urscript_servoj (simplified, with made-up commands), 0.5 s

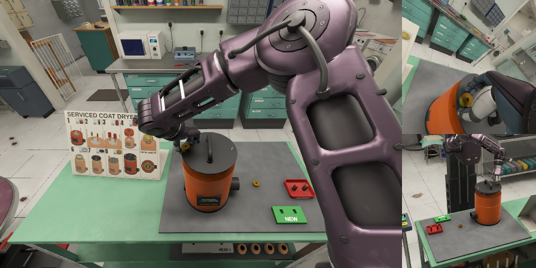R joints 126 0 -128 100 93 -75 130, 494 13 283, -1 0 -100, 77 -64 0, 35, tips 13 15 104, 20 63 106, 5 63 105, -8 34 55, -18 33 50. Torso joints 744. Base. Camera 135 -8 653, 75 -6 -66, -8 -100 0
servoj([2.1977, 0.0020, -2.2321, 1.7461, 1.6253, -1.3006, 2.2696])
rq_move(144)
set_thumb([0.013, 0.015, 0.104])
set_index([0.020, 0.063, 0.106])
set_middle([0.005, 0.063, 0.105])
set_ring([-0.008, 0.034, 0.055])
set_little([-0.018, 0.033, 0.050])
set_torso([0.744])
set_base([0.000, 0.000, 0.0000])

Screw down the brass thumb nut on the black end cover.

servoj([2.1179, 0.3995, -2.1558, 1.9804, 1.2210, -0.7912, 1.3308])
set_thumb([0.012, 0.015, 0.104])
set_middle([0.006, 0.063, 0.105])
set_ring([-0.008, 0.033, 0.054])
set_little([-0.018, 0.033, 0.049])
set_base([0.000, 0.000, -0.0003])
